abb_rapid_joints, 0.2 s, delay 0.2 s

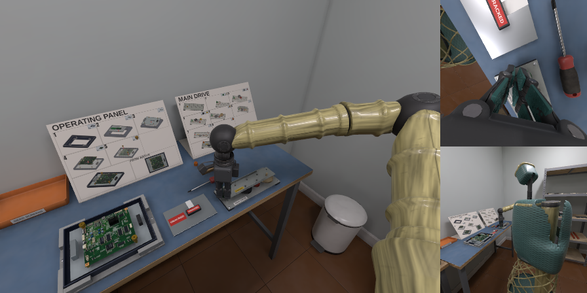R joints 110 55 67 126 95 78 6, 587 -205 53, -1 0 -100, 89 -46 -1, 8. Torso joints 590. Base. Head -20 35. Camera 133 -30 605, 77 -27 -58, -33 -94 0
MoveAbsJ [109.7,54.8,66.6,126.1,95.4,78.1,5.6], vmax, fine, tool0;
g_MoveTo 7.7;
Set_torso [590.0];
Set_base [0.0,0.0,0.0];
Set_head [-19.5,35.5];

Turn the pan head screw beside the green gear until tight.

MoveAbsJ [109.8,54.8,66.5,126.7,95.2,78.1,-11.5], vmax, fine, tool0;
g_MoveTo 22.7;
Set_base [0.1,0.0,0.0];
